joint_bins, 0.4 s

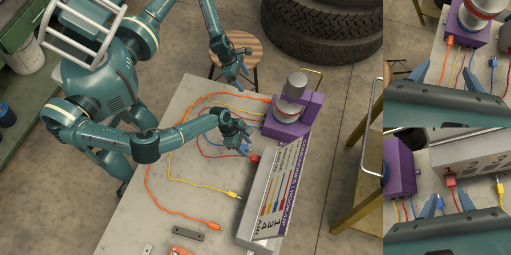R joints 102 -3 -117 72 -102 55 -104, 587 78 101, 53 8 -84, 15 -99 0, 50. L joints -27 124 14 126 70 -44 75, 461 333 149, 53 7 -84, 14 -99 0, 80. Torso joints 348. Base. Camera 716 -506 1260, -27 42 -86, 88 47 -4

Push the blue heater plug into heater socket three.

127 119 123 160 106 129 168 116 128 128 128 128 128 128 128 185 128 128 128 128
